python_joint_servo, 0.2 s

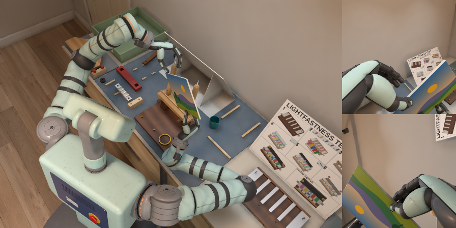R joints 65 55 -81 137 -32 -123 -95, 415 -127 342, 29 45 85, 81 -59 4, 0, tips 13 33 103, 18 44 104, 4 43 105. L joints 105 44 -33 92 124 -96 89, 458 -31 486, -25 -55 -80, -87 49 -7, 32, tips 13 -17 105, 18 -61 106, 4 -62 105. Torso joints 203. Base. Camera -150 -394 1192, 50 30 -81, 53 -85 1
right.servo_j([1.128, 0.962, -1.411, 2.398, -0.553, -2.153, -1.666])
right.gripper.move(0.000)
right.move_thumb(0.013, 0.033, 0.103)
right.move_index(0.018, 0.044, 0.104)
right.move_middle(0.004, 0.043, 0.105)
left.servo_j([1.836, 0.775, -0.574, 1.613, 2.163, -1.668, 1.553])
left.gripper.move(0.032)
left.move_thumb(0.013, -0.017, 0.105)
left.move_index(0.018, -0.061, 0.106)
left.move_middle(0.004, -0.062, 0.105)
torso.move(0.203)
base.move(0.000, 0.000, 0.000)

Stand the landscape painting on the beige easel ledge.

right.servo_j([1.128, 0.961, -1.410, 2.398, -0.553, -2.154, -1.665])
right.move_thumb(0.016, 0.068, 0.081)
right.move_index(0.016, 0.020, 0.089)
right.move_middle(0.005, 0.029, 0.096)
left.servo_j([1.819, 0.775, -0.576, 1.641, 2.145, -1.650, 1.564])
left.move_middle(0.004, -0.061, 0.105)
